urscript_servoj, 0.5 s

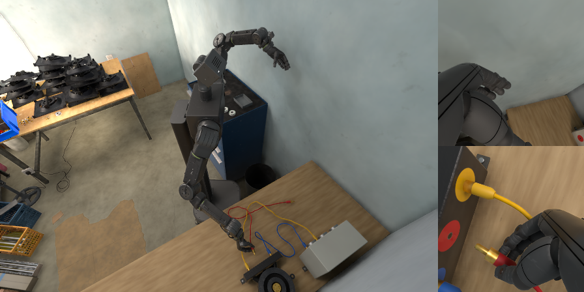R joints -28 24 34 91 34 -56 137, 298 -561 67, 84 -3 -55, -53 -34 -78, 10, tips 13 27 105, 20 49 105, 6 49 105, -9 36 47, -18 35 43. L joints -1 111 35 117 118 -58 97, 444 225 671, 20 -82 -54, -83 -43 35, 81, tips 13 10 103, 18 -89 104, 3 -89 105, -11 -90 102, -24 -88 86. Torso joints 922. Base. Camera 250 -856 1296, -12 63 -77, 99 9 -8
servoj([-0.4817, 0.4244, 0.5986, 1.5856, 0.5947, -0.9753, 2.3865]) # right
rq_move(223) # right
set_thumb([0.013, 0.027, 0.105]) # right
set_index([0.020, 0.049, 0.105]) # right
set_middle([0.006, 0.049, 0.105]) # right
set_ring([-0.009, 0.036, 0.047]) # right
set_little([-0.018, 0.035, 0.043]) # right
servoj([-0.0135, 1.9428, 0.6091, 2.0475, 2.0589, -1.0081, 1.6958]) # left
rq_move(0) # left
set_thumb([0.013, 0.010, 0.103]) # left
set_index([0.018, -0.089, 0.104]) # left
set_middle([0.003, -0.089, 0.105]) # left
set_ring([-0.011, -0.090, 0.102]) # left
set_little([-0.024, -0.088, 0.086]) # left
set_torso([0.922])
set_base([0.000, 0.000, 0.0000])

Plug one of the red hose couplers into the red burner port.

servoj([-0.4117, 0.4963, 0.5790, 1.4346, 0.6750, -0.9609, 2.3009]) # right
rq_move(255) # right
set_thumb([0.015, 0.050, 0.095]) # right
set_index([0.018, 0.039, 0.101]) # right
set_middle([0.004, 0.038, 0.100]) # right
set_base([0.000, 0.000, -0.0001])
